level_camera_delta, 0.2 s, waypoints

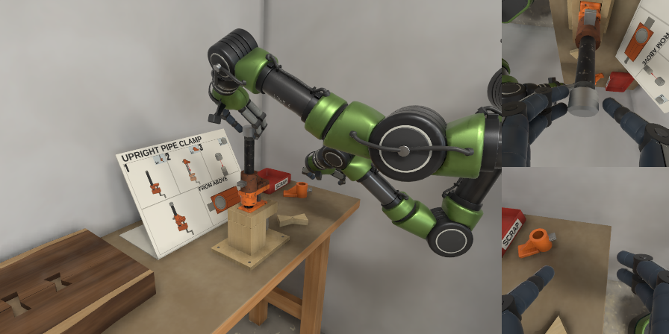R 249 383 992, 35 63 69, 91 -7 -40, 74, tips 0 -46 145, 12 45 147, -12 45 147. L -5 182 803, 37 79 49, -79 0 61, 40, tips 0 29 146, 12 -27 147, -12 -28 146. Base. Camera 528, 0 33 94, 100 -1 0

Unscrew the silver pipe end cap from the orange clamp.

R500500500500500500501t500500500i500499500m500499500 L500500500500500500491t500496500i500505500m500504500 B500500500
